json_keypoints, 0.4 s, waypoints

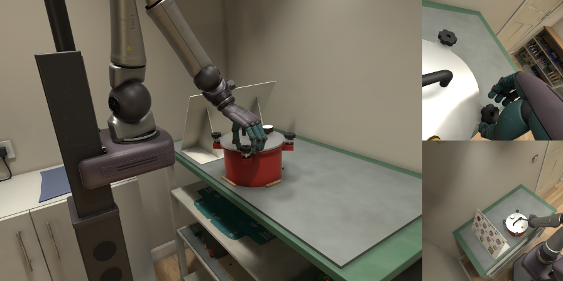R 344 -162 159, 1 0 -100, 51 -86 1, 45, tips 15 17 124, 21 76 125, 4 77 125, -13 77 122, -28 79 109. Base. Camera -138 -818 471, 45 83 -33, 86 -50 -8
{"arm": {"points": [343.5, -161.0, 278.6, 327.7, -133.7, 158.4, 360.8, -189.4, 158.9], "thumb": [15.4, 16.8, 124.4], "index": [21.4, 76.3, 125.4], "middle": [4.1, 76.8, 125.3], "ring": [-12.7, 76.7, 121.7], "little": [-27.7, 78.8, 109.0]}, "base": [0.0, 0.0, 0.000]}

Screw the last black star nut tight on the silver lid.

{"arm": {"points": [342.0, -159.8, 277.6, 313.0, -146.4, 157.6, 371.2, -173.9, 157.7], "thumb": [15.1, 17.4, 124.3], "index": [21.3, 76.1, 125.5], "middle": [4.3, 77.2, 125.3], "little": [-27.6, 78.7, 108.7]}, "base": [0.2, -0.1, 0.000]}
